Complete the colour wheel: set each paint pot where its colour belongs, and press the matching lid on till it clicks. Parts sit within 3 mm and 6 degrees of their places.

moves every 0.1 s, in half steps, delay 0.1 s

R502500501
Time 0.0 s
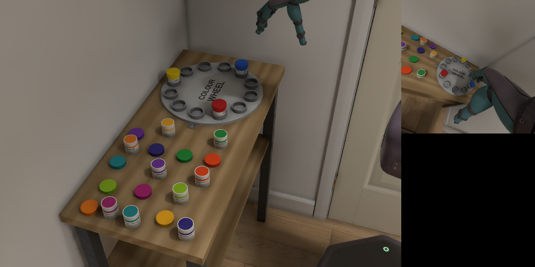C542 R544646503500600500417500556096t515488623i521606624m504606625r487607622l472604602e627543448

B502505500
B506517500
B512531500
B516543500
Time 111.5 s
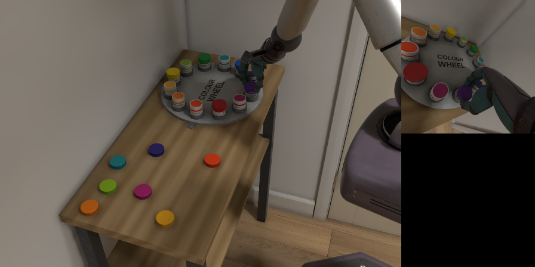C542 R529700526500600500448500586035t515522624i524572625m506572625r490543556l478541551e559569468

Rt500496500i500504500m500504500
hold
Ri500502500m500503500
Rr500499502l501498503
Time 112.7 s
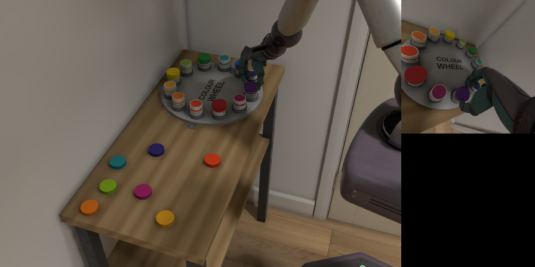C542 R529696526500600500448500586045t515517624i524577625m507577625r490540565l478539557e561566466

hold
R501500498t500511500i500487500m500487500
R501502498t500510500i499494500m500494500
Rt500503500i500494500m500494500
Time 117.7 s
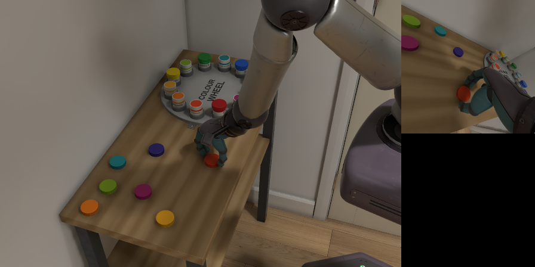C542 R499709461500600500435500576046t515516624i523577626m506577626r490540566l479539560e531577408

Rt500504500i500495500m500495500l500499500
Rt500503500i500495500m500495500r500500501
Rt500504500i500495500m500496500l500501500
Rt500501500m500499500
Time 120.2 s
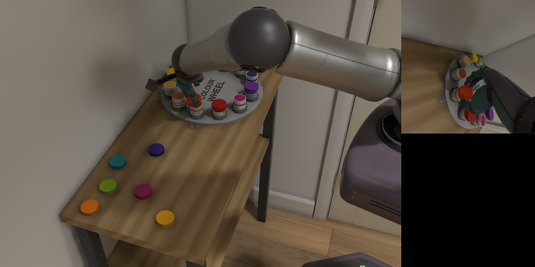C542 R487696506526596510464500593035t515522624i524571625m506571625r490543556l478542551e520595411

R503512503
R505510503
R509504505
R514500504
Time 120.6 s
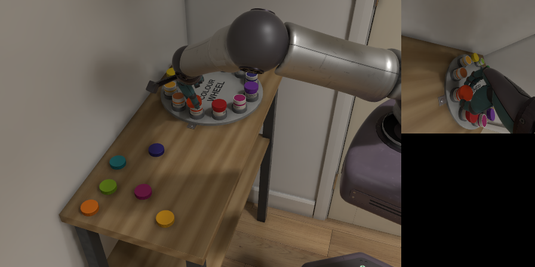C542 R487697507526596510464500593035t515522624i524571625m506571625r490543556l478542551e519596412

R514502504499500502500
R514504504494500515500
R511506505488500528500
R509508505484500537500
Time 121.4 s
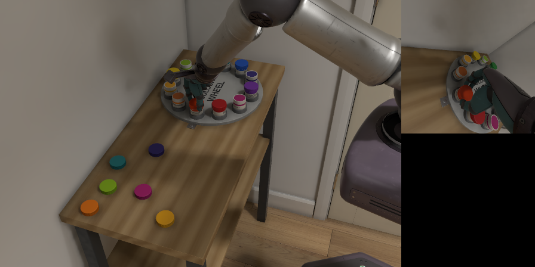C542 R489700507502600501464500593034t515522624i524571625m506571625r490543556l478542551e526583428

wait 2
Rt500512498i499494499m500493498
Rt500504500i500498500m500498500
Rt500499500i500501500m500501500
Rt500497500i500503500m500503500
Rt500497500i500504500m500504500
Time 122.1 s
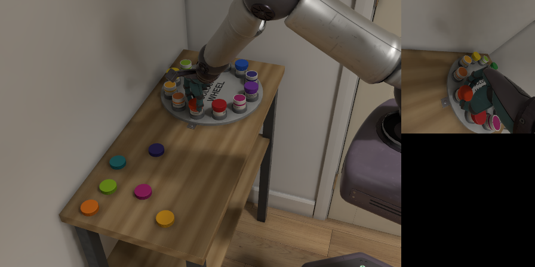C542 R488700507500600500464500593038t515520624i524573625m506572625r490543556l478542551e527582429

hold
Rm500503500r500499502l500499501
Ri500501500r500497503l501497503
Rm500501500r500499505l500498504
R502496501r500499504l501499506
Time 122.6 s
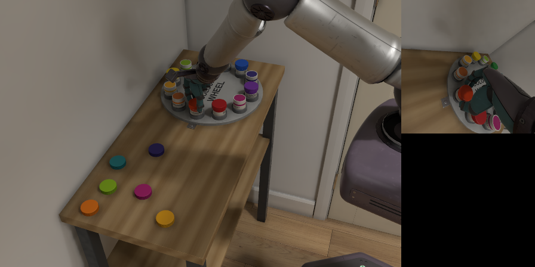C542 R488700507500600500464500593044t515518624i524576625m506577625r490542557l478541552e527583429

R502494501r500501505l501499505
R502480501r500499505
R502468501l500500502
R502468501r500500502
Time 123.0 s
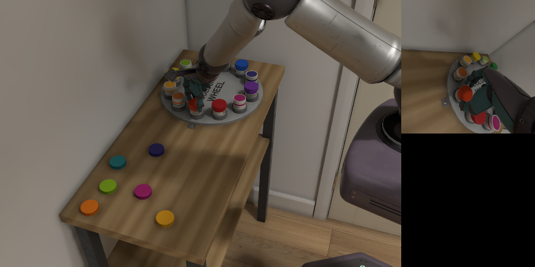C542 R488699507500600500464500593044t515517624i524576625m506577625r490541564l479539558e527582429

R504476499t500506500i500494500m500494500r500500501l500500501
Rt500512500i500488500m500488500
R504496501t500512500i500488500m500488500
R502502501t500511500i500488500m500487500
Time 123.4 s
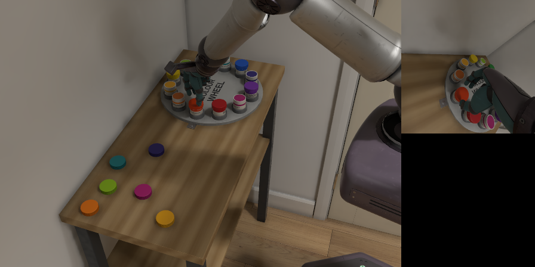C542 R488694507500600500464500593033t515522624i524571625m506571626r490540566l479539559e529579428

Rt500504500i500495500m500494500
R502502499t500503500i500495500m500495500
R502502501t500500499i500499500m500499500
R504504501t501512496i499493498m500493497r500500499l500500499
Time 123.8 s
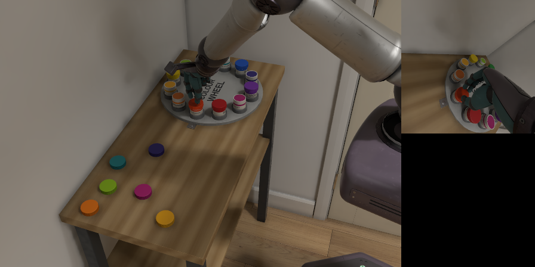C542 R488695507500600500464500593014t515532625i524561626m506560626r490540566l479539559e529579428

Rt500503500i500499500m500499500r500500501l501500500
R504502501t501512497i499494498m500494497r500500499l500500499
R502502501t502521491i498489496m499489495r500500497l501501498
R502504501t499497502i500502501m500502501r500500501l500500501
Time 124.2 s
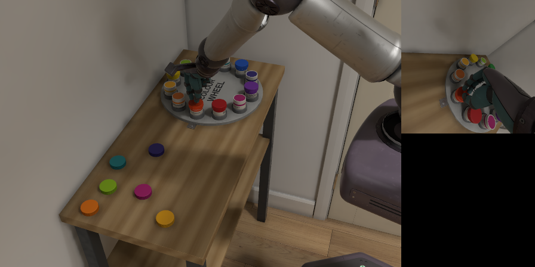C542 R488695507500600500464500593002t516539623i524556625m506556624r490540566l479539559e528580428

R502506501r500500502l500500501
R502510501t499491503r500500502
R502516501
R502526499t500497500
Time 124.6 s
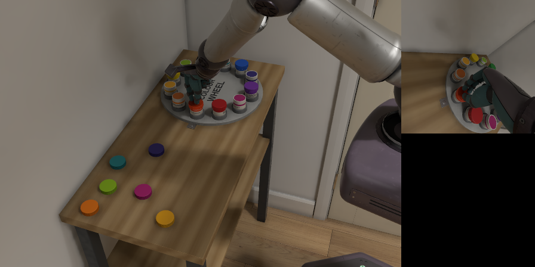C542 R488696507500600500464500593004t515538624i523557625m506557625r490540566l479539559e528580428

R504534499
R505534497t501497501i501503501
R505534497
Ri501504501m500502501
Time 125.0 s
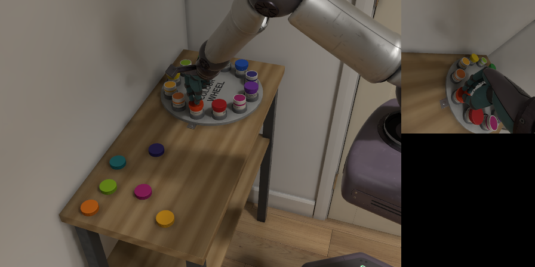C542 R488697508499600501464499593005t514536623i523556625m506557625r490540566l478539559e527581429

hold
Ri501505501
R503530497t502495502i501507501m501504501
R503510497t502494502i501508501m501505501
R501486496t502493502
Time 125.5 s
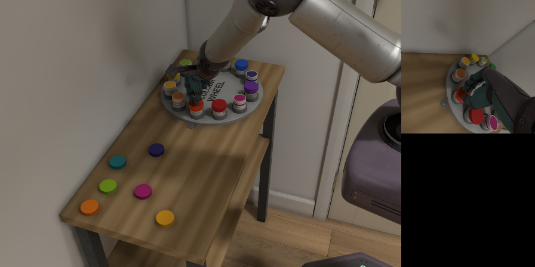C542 R488697507499600500464499593005t514537623i523557625m506558625r490540566l478539559e528581429

R494474490t502492502i501506501m500504501
R487466478i501502501
R472472457500494500500t499501500i500497500m499499500
R457484437500486500500t499496499i499502499m500504499
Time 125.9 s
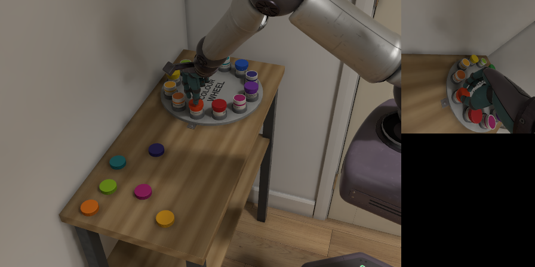C542 R487695507500600500464500593017t516531625i524564626m507562626r490540566l478539559e529579426

R445492425500478500500t499485499i499515499m500516499
R440498422500472500500t499482499i499518500m500518500
R440500422499468502500
R440504422499466502500i500505500
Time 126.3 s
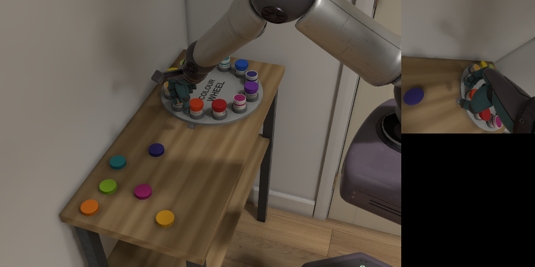C542 R478692493500600500453500588041t515519625i524575625m506575625r490540566l478539559e529578418

R442512422499466502500t500498500m500502500
R445522425500468500500
R455540436500472500500
R463552451500478500500
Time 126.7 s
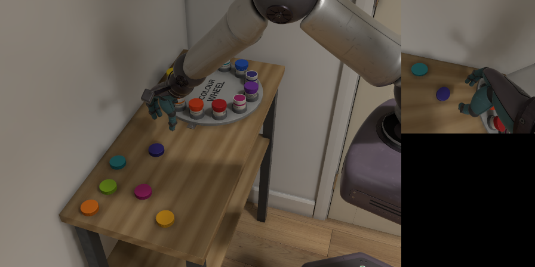C542 R468693481500600500437500578053t515513624i524580625m506581625r490540566l478539559e529578417

R481552472500486500500
R493540488
R501522498
hold
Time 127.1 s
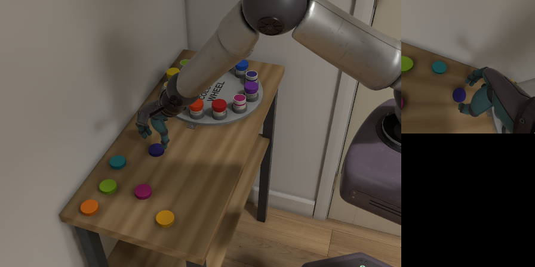C542 R462703473501600501428500569053t515513624i524580625m506581625r490540566l479539559e526583417

hold
hold
R502516499
R502532499t500507500i500494500m500494500
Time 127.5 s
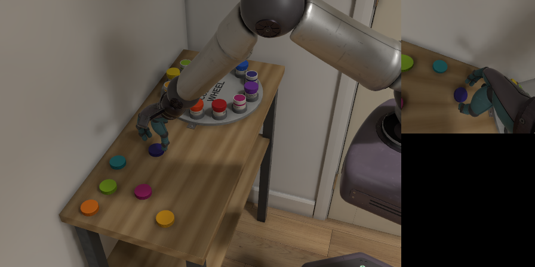C542 R462704473500600500428500569053t515513624i524580625m506581625r490540566l479539559e525584418

R502538499t500503500i500499500m500499500
R502530501t500508499i500497499m500497499r500500499l500500499
R502516501t500504500i500495500m500495500r499500500l501500500
R502506501i500495500m500495500r499500500
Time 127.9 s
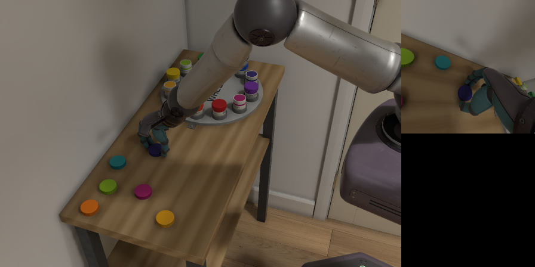C542 R462710472500600500428500569043t515519624i524577625m506578625r490540566l478539559e523588418

Rt500503500i500496500m500496500l500500501
Rt500504500i500496500m500496500
Rr501500500
R504498501t501504500i500499500m500499500
R505474503t501511498i499497499m500497498r500500498l501500498
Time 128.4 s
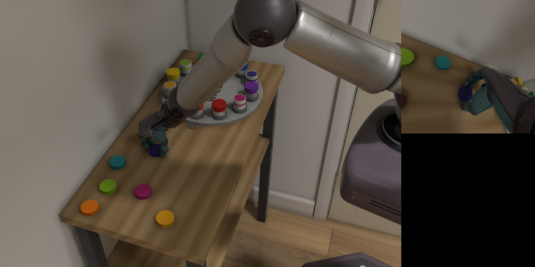C542 R461710472500600500428500569038t514519624i524572625m506572625r490540566l478539560e523589419

R511444507t502517496i499494498m500494497r500500497
R527416524502498501500i499493499m500492498r500500497l501501497
R547408542502494499500t501516497i499491499m500491498r500500497l501501497
R568426564505490495500r500500497
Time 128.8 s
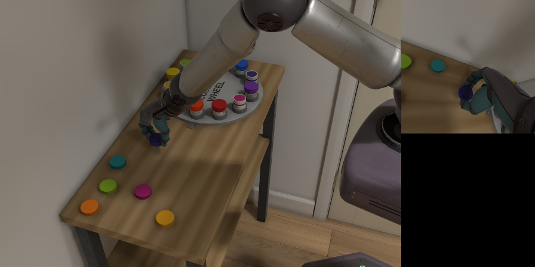C542 R463703474500600501428500569035t515522624i523572625m506573625r490540563l479539558e526582419

R580450579508488494500r500500497l500500498
R589474586508488494500r500500497l500500498
R592488589508488494500
R596496590508486494500r500501497l500501498
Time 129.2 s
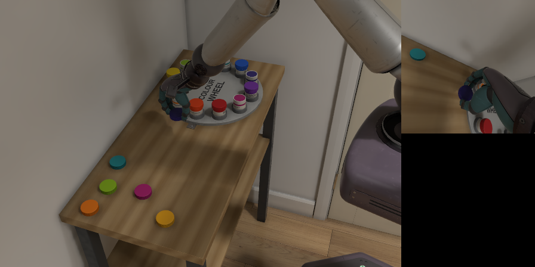C542 R478692489504600506423499563035t515521624i523571626m506572625r490540560l479540554e537570432

R596498590510486494500
R596498590510486494500
R594498589508486494500t500516496r499501499l500501498
R594498591508486494500
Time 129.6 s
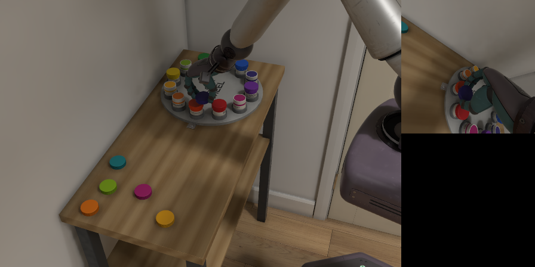C542 R493692504507599511418499557035t515521624i523571626m506572625r490541557l479541552e547566450

R594498591507486496500
R596500590509488496500r500501499
R596500590510488494500
R596502590510488494500
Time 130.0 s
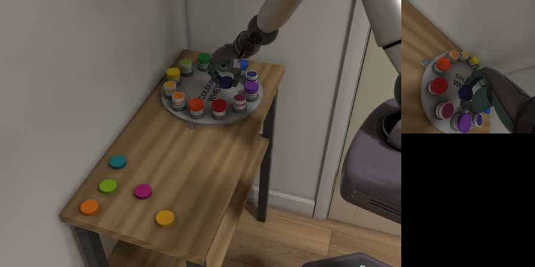C542 R510692520509598517413499550035t514522624i523571625m506572625r490542557l478542551e563565467

R591504586508488494500
R578512573507488496500
R556518552505490497500
R532518529504494499500
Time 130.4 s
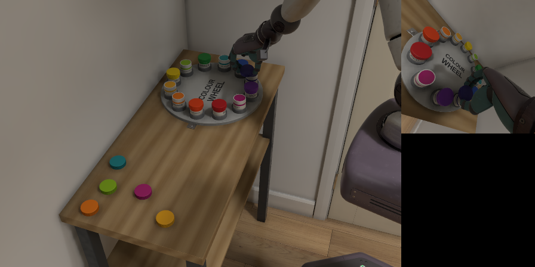C542 R528693537511597524409500542035t514522624i523571625m506572625r490542556l478542551e581569480

R514512510
hold
hold
R501500498
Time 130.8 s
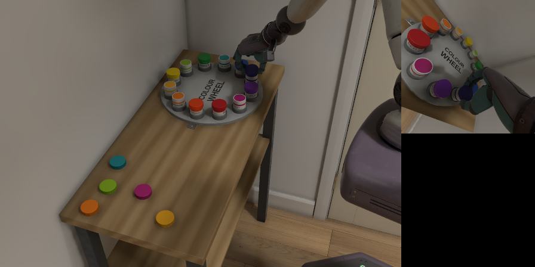C542 R530695540511596525408500540035t514522624i523571625m506572625r490542556l478542551e585571484

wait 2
R501506498
R499512498
R500512500
R503506505
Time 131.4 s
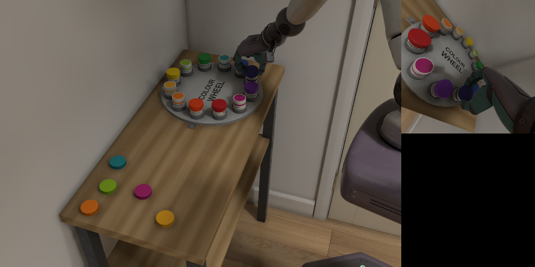C542 R530697540511596525409500540035t514522624i523571625m506572625r490542556l478542551e584572484

R506500508
R506502508498500499500
R505506505486500505500
R503508503475500510500
